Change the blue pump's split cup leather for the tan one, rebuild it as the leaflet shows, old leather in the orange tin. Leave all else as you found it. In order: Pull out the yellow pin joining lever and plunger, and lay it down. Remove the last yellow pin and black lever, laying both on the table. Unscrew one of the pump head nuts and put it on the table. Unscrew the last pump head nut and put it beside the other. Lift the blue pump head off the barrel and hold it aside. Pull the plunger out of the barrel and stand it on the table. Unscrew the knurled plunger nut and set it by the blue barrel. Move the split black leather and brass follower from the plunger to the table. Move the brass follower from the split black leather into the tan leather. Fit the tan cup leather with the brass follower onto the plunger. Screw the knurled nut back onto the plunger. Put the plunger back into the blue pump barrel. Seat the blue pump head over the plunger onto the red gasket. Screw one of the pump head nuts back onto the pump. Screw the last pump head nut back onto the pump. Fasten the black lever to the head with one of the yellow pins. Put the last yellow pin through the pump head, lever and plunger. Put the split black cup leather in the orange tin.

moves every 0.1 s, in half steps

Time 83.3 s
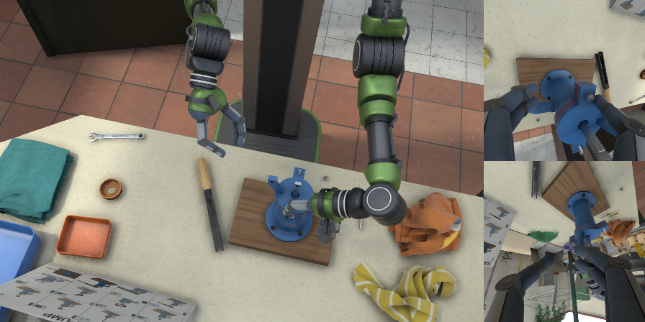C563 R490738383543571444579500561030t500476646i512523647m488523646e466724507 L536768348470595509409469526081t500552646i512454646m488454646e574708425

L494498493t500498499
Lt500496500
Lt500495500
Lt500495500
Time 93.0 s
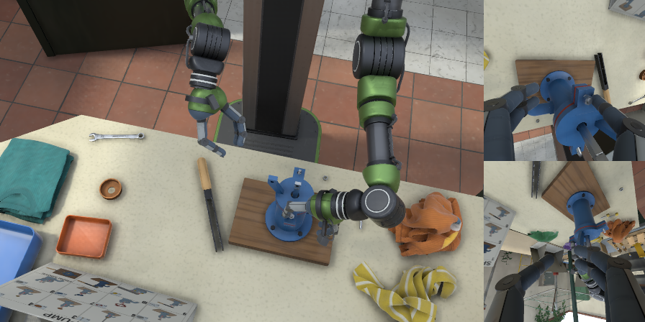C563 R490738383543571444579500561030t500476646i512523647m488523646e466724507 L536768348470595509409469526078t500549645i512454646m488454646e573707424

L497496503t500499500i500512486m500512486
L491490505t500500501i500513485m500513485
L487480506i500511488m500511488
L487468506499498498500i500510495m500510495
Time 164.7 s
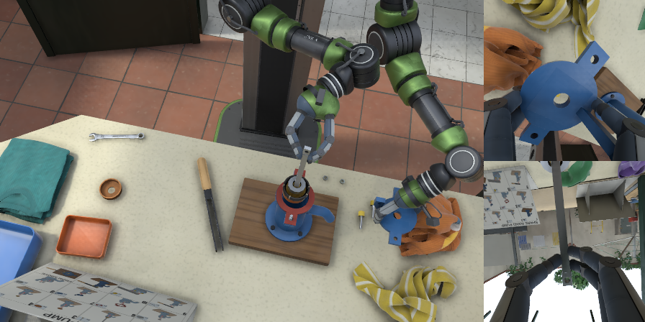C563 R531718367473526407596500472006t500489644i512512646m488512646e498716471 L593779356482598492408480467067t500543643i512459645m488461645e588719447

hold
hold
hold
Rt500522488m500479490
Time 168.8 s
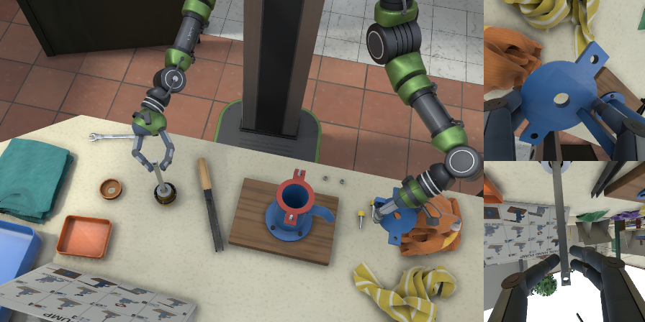C563 R442772387520526405598501521017t500483645i512517647m488517646e475722518 L592779356482598492408480467066t500543643i512459645m488461645e588719447

Rt500493501
hold
R499498502t500498501i500503500m500503501
R498498501501504498500t500490500i500511500m500511500
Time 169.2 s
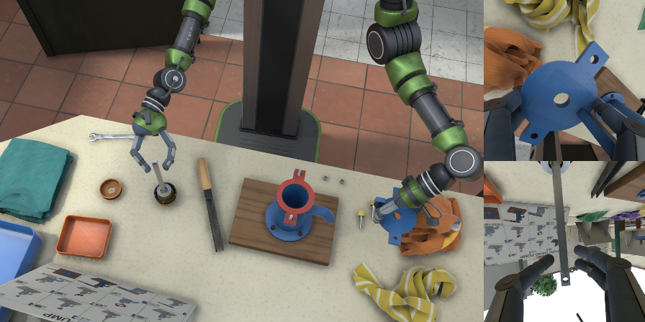C563 R442772387520526406598501521030t500476645i512523647m488523646e475722518 L592779356482598492408480467066t500543643i512459645m488461645e588719447

R499502502505512496500t500487500i500513500m500513500
R501508502508518493500
R502514501514528490500
R502524501523542485500i500502500
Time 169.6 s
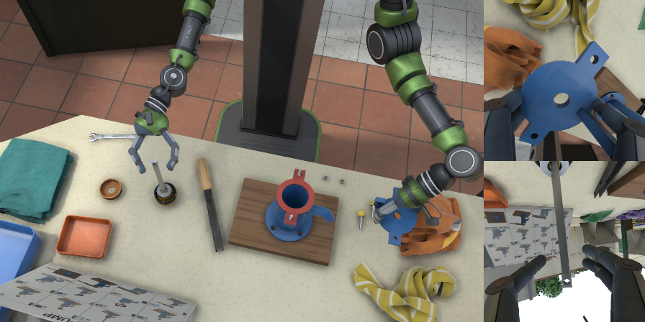C563 R442772386513528405599498513055t500463645i512535647m488535646e474722519 L592779356482598492408480467066t500543643i512459645m488461645e588719447

R504532501530552481500
R507540502535560477500
R509542502536562475500
R511542501536564475500
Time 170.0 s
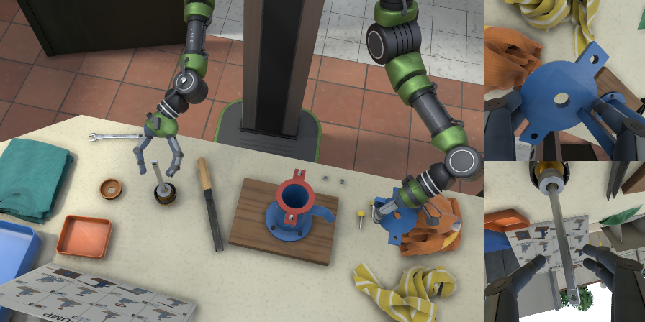C563 R442778386489543410598488482056t500463645i512536647m488536646e468723515 L592779356482598492408480467066t500543643i512459645m488461645e588719447

R508538500537564477500
R508536498537564477500
R505534496535564477500
R505534496535566477500
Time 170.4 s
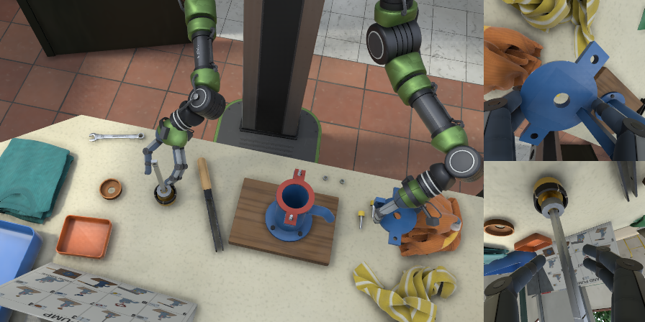C563 R443785386467561428583483447056t500463645i512536647m488536646e468725500 L592779356482598492408480467066t500543643i512459645m488461645e588719447

R503534495535566477500
R503534495535566477500
R500534494535566477500
R498534494535566477500
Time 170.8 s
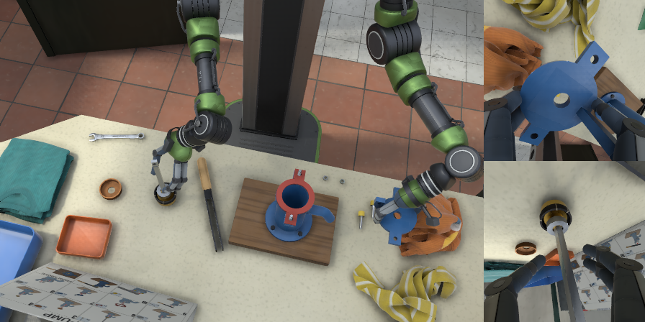C563 R444791386455577455558487419056t500463645i512536647m488536646e470723480 L593779356482598492408480467066t500543643i512459645m488461645e588719447

R498532494534562480500
R498534494532556480500
R497536497525544485500
R498542501516528489500
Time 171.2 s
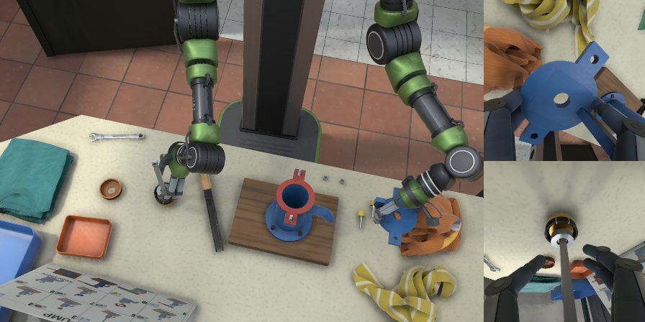C563 R444797385453587483529497404056t500463645i512536647m488536646e470716458 L593779356482598492408480467066t500543643i512459645m488461645e588719447

R497540503
R497528505
hold
hold
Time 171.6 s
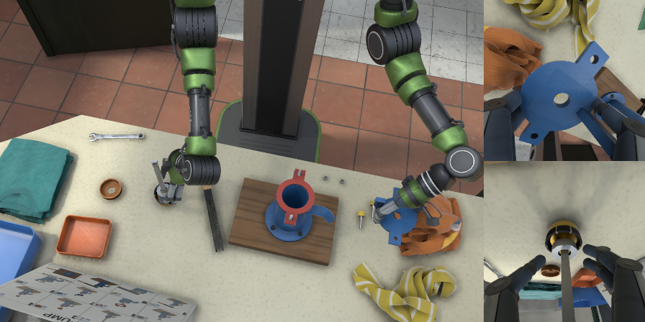C563 R443802385454588489523500403056t500463645i512536647m488536646e470712451 L593779356482598492408480467066t500543643i512459645m488461645e588719447

hold
hold
hold
hold
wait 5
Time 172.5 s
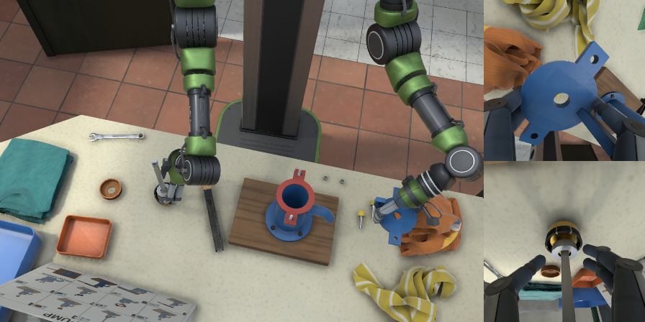C563 R443803385455588489523500403056t500463645i512536647m488536646e470712451 L593779356482598492408480467066t500543643i512459645m488461645e588719447

R499506502500502500500t500502500i500499500m500499500
R500512500t500504500i500497500m500497500
R500512500t500503500
R501508502500500500500t500510500i500489500m500489500
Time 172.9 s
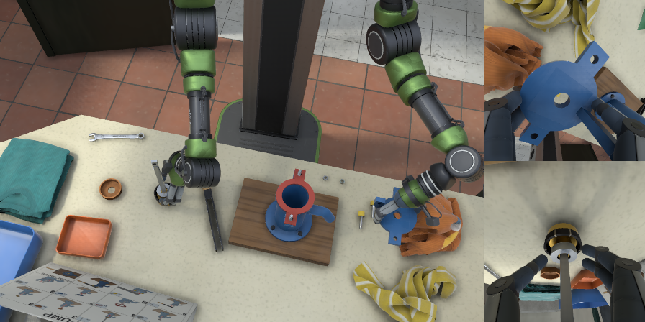C563 R444804385454588490522500403050t500466645i512533647m488533646e470711449 L593779356482598492408480467066t500543643i512459645m488461645e588719447

Rt500511500i500488500m500488500
Rt500506499i500496499m500496499
Rt500511497i500493498m500494498
Rt500515495i500491497m500491498
